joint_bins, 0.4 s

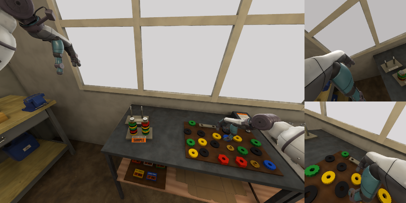R joints 57 63 -44 91 79 -50 13, 743 -405 87, -5 29 -95, 99 16 0, 43, tips 21 15 149, 21 102 150, 9 54 93. L joints 93 63 -36 102 66 -104 34, 669 461 530, 0 0 -100, -99 -17 0, 119, tips 22 14 152, 30 -130 154, 6 -130 154. Torso joints 524. Base. Camera 172 9 661, 85 9 -52, 10 -99 0

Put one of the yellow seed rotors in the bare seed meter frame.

132 114 126 108 125 128 117 92 128 128 128 128 128 128 128 128 128 128 128 128 128 128 128 128 255 128 128 128 128 128 128 128 128 128 128 128 128 128
